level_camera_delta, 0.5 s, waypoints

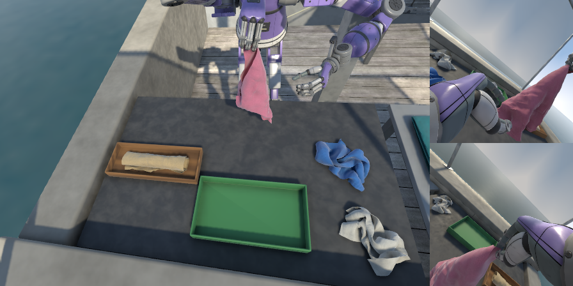R 63 422 591, -15 97 -20, -6 -21 -98, 0, tips 16 44 122, 22 56 125, 4 54 124, -12 51 122. L 252 646 651, -97 21 -8, -5 12 99, 41, tips 15 -19 124, 21 -75 126, 4 -75 125, -13 -75 121. Base. Camera 1647, -9 85 52, 99 11 0

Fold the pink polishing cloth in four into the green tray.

R501499501500500500500t502516493i499488495m500497498r500500500 L500500501500500500501t500500500i500500500m500500500r500500500 B500500500
